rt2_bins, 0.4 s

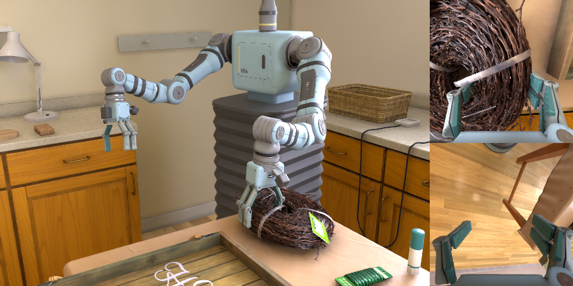R 567 -147 137, 16 24 -96, -11 97 23, 110. L 469 373 50, 4 -5 -100, 97 -23 5, 89. Camera 1255 1063 567, -65 -71 -29, -73 68 -2

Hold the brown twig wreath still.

0 124 171 115 174 101 133 21 159 102 163 110 103 159 88
